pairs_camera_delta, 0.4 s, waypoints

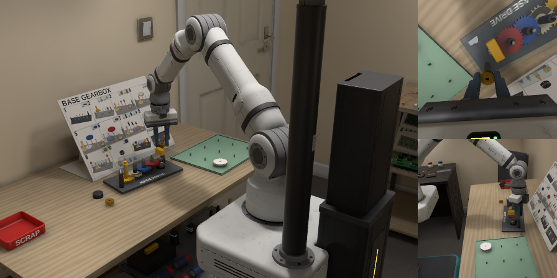R -169 15 1730, 1 93 38, -96 12 -27, 25. Base. Camera 1511, 0 -93 -37

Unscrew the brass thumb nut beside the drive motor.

position x=+0 y=+1 z=+1 rotation rx=+0.0 ry=+0.2 rz=+0.0 grip=+15 | base forward=+0 left=+0 turn_left=+0.0
